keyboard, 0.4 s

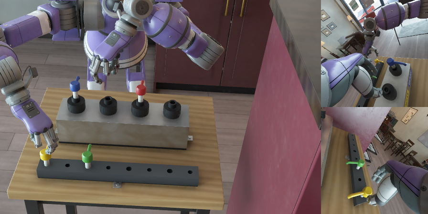R -282 850 872, 0 100 0, 75 0 -66, 45, tips 15 17 124, 24 77 125, 7 77 125, -10 40 66. L -122 729 1049, -2 100 0, 69 1 73, 46, tips 15 -17 124, 24 -77 125, 6 -77 126, -10 -41 65. Base. Camera 1789, 3 63 78, 100 -5 0

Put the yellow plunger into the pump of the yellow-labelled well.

R> f2 L> d96 r1 s2 l1 x1
